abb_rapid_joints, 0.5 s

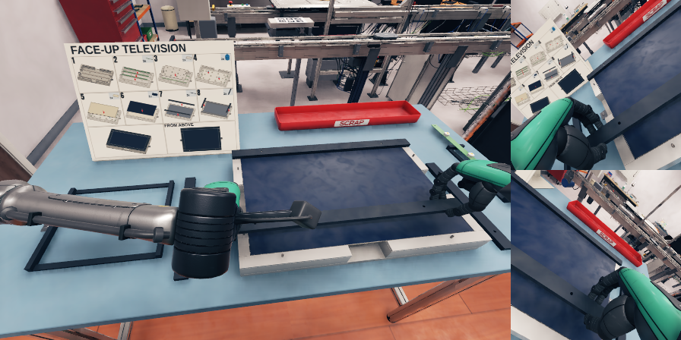R joints 80 119 -87 134 74 -38 22, 358 -422 76, 5 0 -100, 100 2 5, 21, tips 15 28 124, 24 64 126, 6 64 125, -10 42 56, -22 42 51. L joints 83 31 -90 137 38 -104 101, 351 9 74, 5 0 -100, -100 -1 -5, 21, tips 15 -29 124, 24 -65 125, 6 -65 125, -10 -42 56, -22 -41 51. Torso joints 258. Base. Head -6 40. Camera 132 -9 444, 69 -8 -72, -10 -99 1
T_ROB_R: MoveAbsJ [79.7,119.4,-86.8,133.5,74.0,-38.2,21.8], vmax, fine, tool0;
T_ROB_R: g_MoveTo 20.8;
T_ROB_R: Set_thumb [15.2,28.0,124.4];
T_ROB_R: Set_index [24.1,63.5,126.4];
T_ROB_R: Set_middle [6.4,64.0,125.0];
T_ROB_R: Set_ring [-9.8,42.2,56.1];
T_ROB_R: Set_little [-22.2,41.6,50.8];
T_ROB_L: MoveAbsJ [82.8,30.8,-89.7,137.4,38.2,-103.8,100.7], vmax, fine, tool0;
T_ROB_L: g_MoveTo 21.0;
T_ROB_L: Set_thumb [15.1,-29.2,123.5];
T_ROB_L: Set_index [23.9,-65.1,124.9];
T_ROB_L: Set_middle [5.8,-65.3,125.0];
T_ROB_L: Set_ring [-10.5,-42.1,56.4];
T_ROB_L: Set_little [-21.8,-41.0,51.0];
Set_torso [258.2];
Set_base [0.0,0.0,0.0];
Set_head [-6.1,39.8];

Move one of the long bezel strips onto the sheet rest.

T_ROB_R: MoveAbsJ [81.7,93.9,-83.8,129.5,57.6,-51.7,45.9], vmax, fine, tool0;
T_ROB_R: g_MoveTo 5.8;
T_ROB_R: Set_thumb [16.2,47.1,118.5];
T_ROB_R: Set_index [22.0,50.7,122.4];
T_ROB_R: Set_middle [6.1,56.8,122.4];
T_ROB_R: Set_ring [-9.9,42.3,56.0];
T_ROB_R: Set_little [-21.6,41.7,51.4];
T_ROB_L: MoveAbsJ [85.5,51.6,-88.0,132.4,41.0,-84.2,83.8], vmax, fine, tool0;
T_ROB_L: g_MoveTo 6.2;
T_ROB_L: Set_thumb [16.2,-44.8,118.9];
T_ROB_L: Set_index [22.8,-56.8,122.4];
T_ROB_L: Set_middle [5.9,-57.1,121.6];
T_ROB_L: Set_ring [-10.7,-42.3,56.2];
T_ROB_L: Set_little [-21.0,-40.2,51.4];
Set_torso [257.1];
Set_base [0.1,0.1,0.0];
Set_head [-6.0,39.6];
